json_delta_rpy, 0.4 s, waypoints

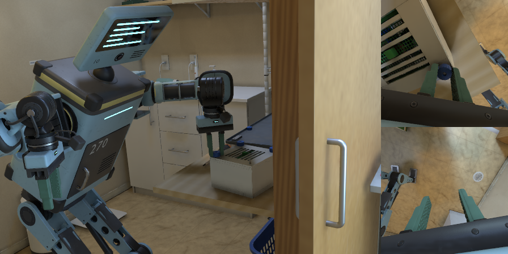R 290 -473 172, 0 0 -100, 39 -92 0, 50. L 495 50 121, 0 1 -100, -85 -52 0, 24. Base. Camera 939 -1121 542, -40 88 -26, 92 39 -7

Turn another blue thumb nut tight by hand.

{"right": {"position": {"x": -0.2, "y": 0.1, "z": 0.1}}, "left": {"position": {"x": -1.0, "y": -0.2, "z": 0.0}, "rotation": {"roll": 0.0, "pitch": 0.0, "yaw": -1.1}, "grip": 0.31}, "base": {"forward": -0.1, "left": 0.0, "turn_left": 0.0}}
